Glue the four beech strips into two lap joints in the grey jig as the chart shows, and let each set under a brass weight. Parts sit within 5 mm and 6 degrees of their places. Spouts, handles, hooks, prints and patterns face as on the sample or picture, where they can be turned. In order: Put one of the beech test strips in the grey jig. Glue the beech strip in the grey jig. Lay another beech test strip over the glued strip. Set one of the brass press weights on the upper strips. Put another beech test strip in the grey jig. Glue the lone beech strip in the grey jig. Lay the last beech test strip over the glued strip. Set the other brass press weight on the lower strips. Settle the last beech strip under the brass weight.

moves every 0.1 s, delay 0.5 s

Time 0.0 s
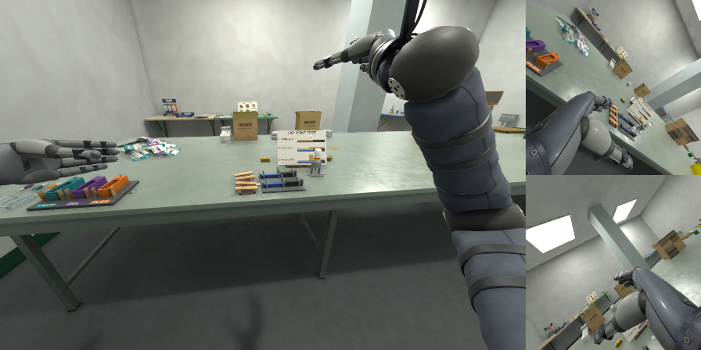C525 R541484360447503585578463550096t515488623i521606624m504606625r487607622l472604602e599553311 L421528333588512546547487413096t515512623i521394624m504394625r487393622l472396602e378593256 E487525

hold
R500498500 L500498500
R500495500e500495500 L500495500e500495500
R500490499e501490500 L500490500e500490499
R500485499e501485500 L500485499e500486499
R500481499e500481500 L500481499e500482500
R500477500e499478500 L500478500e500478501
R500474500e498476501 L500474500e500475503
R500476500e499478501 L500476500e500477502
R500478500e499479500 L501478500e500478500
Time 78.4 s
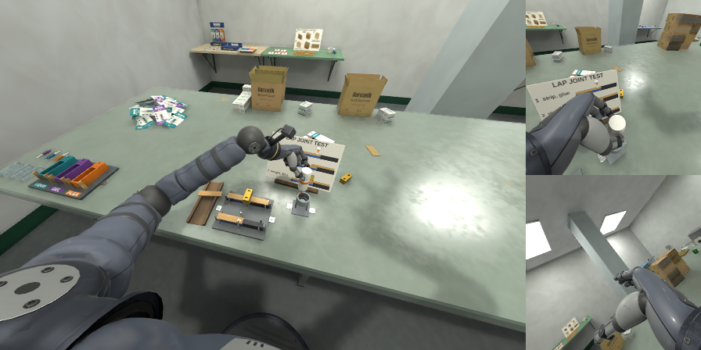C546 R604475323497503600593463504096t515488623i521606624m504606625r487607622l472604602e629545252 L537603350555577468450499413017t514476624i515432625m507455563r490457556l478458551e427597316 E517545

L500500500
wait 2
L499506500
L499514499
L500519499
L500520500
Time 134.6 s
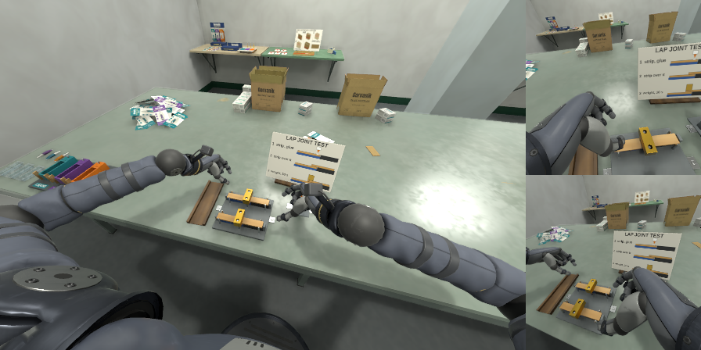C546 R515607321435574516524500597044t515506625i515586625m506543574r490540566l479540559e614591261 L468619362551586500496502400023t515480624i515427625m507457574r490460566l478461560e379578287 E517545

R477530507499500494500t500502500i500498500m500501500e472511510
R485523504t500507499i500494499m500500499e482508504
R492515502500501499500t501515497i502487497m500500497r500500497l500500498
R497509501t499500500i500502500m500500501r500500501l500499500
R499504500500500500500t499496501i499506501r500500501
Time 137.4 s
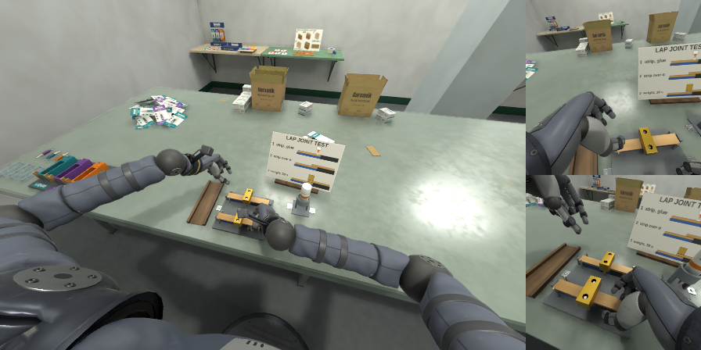C546 R491643329452587512524500597021t515521624i515572625m506544574r490540566l479539559e586606273 L468619362551586500496502400023t515480624i515427625m507457574r490460566l478461560e379578287 E517545

Rt500506498i500495498
Rt501513497i502490497m500500497r500500497l501501498
Rt501516496i502487496
Ri502487496m500500497r500500497l501501497
R500498500m500500497r500500497
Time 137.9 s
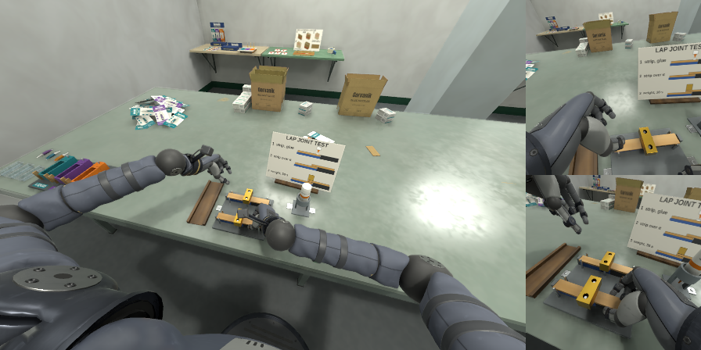C546 R491643329452587512524500597012t515527625i515565626m506543574r490540566l479539559e586606273 L468619362551586500496502400023t515480624i515427625m507457574r490460566l478461560e379578287 E517545

Rm500500497l500500498
R500497500m500500497r500500497l500500498
R500496500
Rm500500497r500501497l500501498
hold
Rm500500497r500501497l500501498
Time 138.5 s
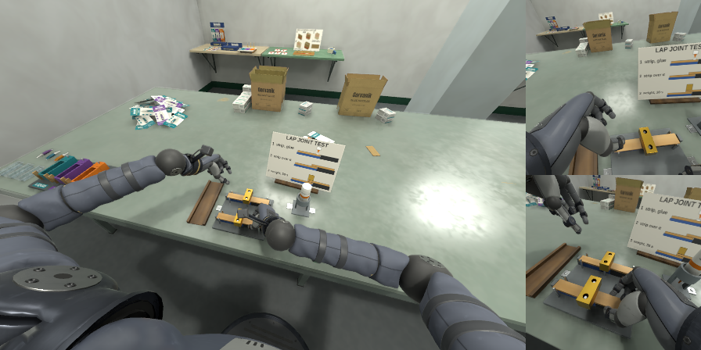C546 R491643329452587512524500597010t515529624i515564625m507544570r490540562l479540556e585606273 L468619362551586500496502400023t515480624i515427625m507457574r490460566l478461560e379578287 E517545

hold
Rt502514496m500501498r500501498l500501498
hold
hold
Rm500501499r499502499
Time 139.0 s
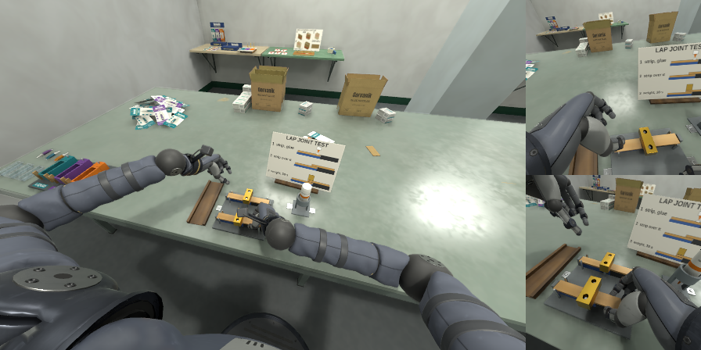C546 R491642329452587512524500597010t515529624i515564625m507544566r490541559l478541553e585605273 L468619362551586500496502400023t515480624i515427625m507457574r490460566l478461560e379578287 E517545

R501500499
R501501499
R501502499e501498502
hold
R500500500
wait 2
Rt501510497i502490497
R500498500t500503499i500497499
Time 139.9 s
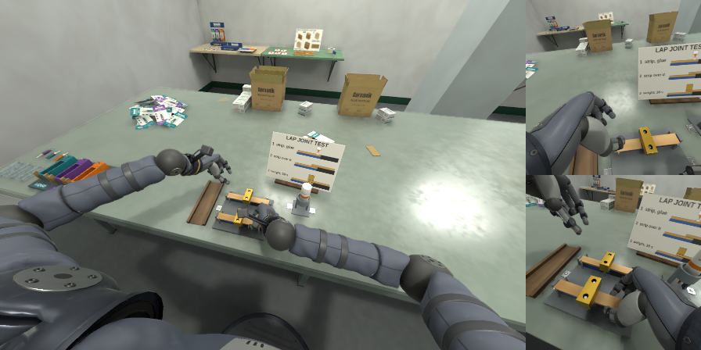C546 R492643328452587512524500597011t515529624i515564625m507546563r490543555l478542551e586605273 L468619362551586500496502400023t515480624i515427625m507457574r490460566l478461560e379578287 E517545

Rt500499500i500501500
R500497500t500498500i500502500
R501492499t500497500i500503500
R501484499t500496500i500504500
R504476499t500494500i500506500m500499505r500498504l500498504
R508470498m500498507l500499503e509486506
R515470495i500503500m500498507r500498507l501498506e515484504
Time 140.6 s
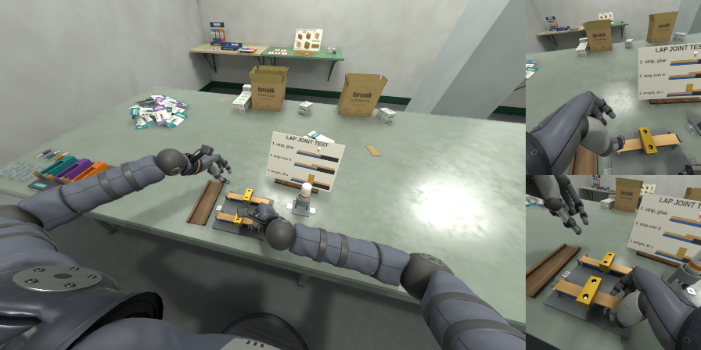C546 R491642329452587512524500597013t515527624i515565625m507546563r490543555l478542551e586605274 L468619362551586500496502400023t515480624i515427625m507457574r490460566l478461560e379578287 E517545

R523471493m499500506r500500504l501500503e522484499
R531473490m499500505r500500502l500500503
R537473489r500500502l500500502
R541476487m500500502
R542478487r500500502e538481479
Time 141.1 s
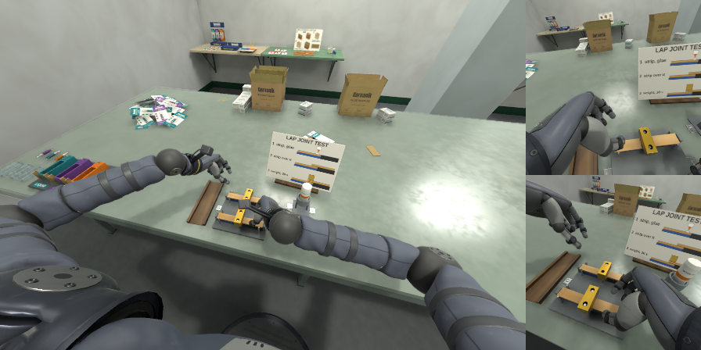C546 R494631328452587512524500597021t515521624i515572625m507544568r490541559l478540554e588601276 L468619362551586500496502400023t515480624i515427625m507457574r490460566l478461560e379578287 E517545

R538481488r500500502l501500501e535480478
R532483490
R523488492
R515492495r500499501
R508496498l500499501
